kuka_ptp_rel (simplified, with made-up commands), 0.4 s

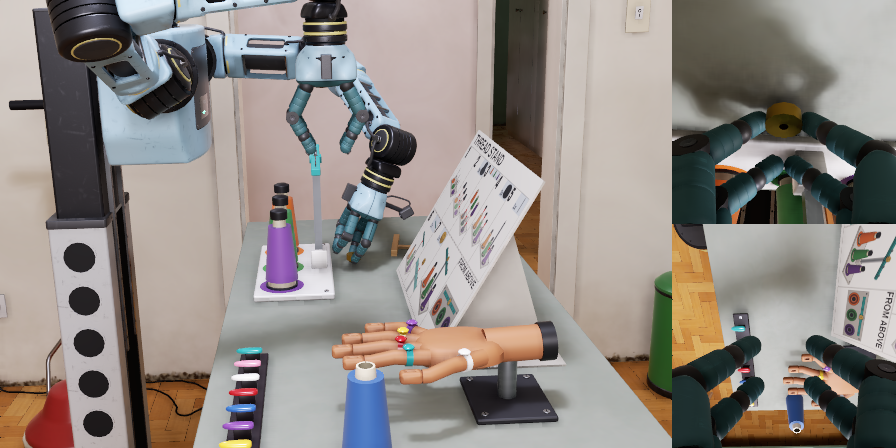R joints 29 114 -14 116 117 -96 20, 338 -419 309, 0 0 -100, 100 -2 0, 32, tips 18 -24 131, 19 24 131, -19 24 131, -19 -24 131. L joints 91 -1 -121 71 -52 70 -28, 377 -41 32, -42 -3 -91, 8 -100 0, 21, tips 19 18 130, 19 -19 131, -19 -8 127, -19 8 127. Torso joints 675. Base. Camera 307 -1563 510, 3 96 -27, 100 -4 -3

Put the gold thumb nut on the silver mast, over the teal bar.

R: GRIP(31.8)
L: PTP_REL {A1 7.26, A2 -1.58, A3 6.27, A4 -0.29, A5 4.28, A6 6.77, A7 5.36}
L: GRIP(5.8)
L: SET_thumb({thumb_x 0.0, thumb_y -1.6, thumb_z -1.1})
L: SET_index({index_x 0.0, index_y 2.9, index_z -2.0})
L: SET_middle({middle_x 0.0, middle_y 3.5, middle_z -0.8})
L: SET_ring({ring_x 0.0, ring_y -3.2, ring_z -1.1})
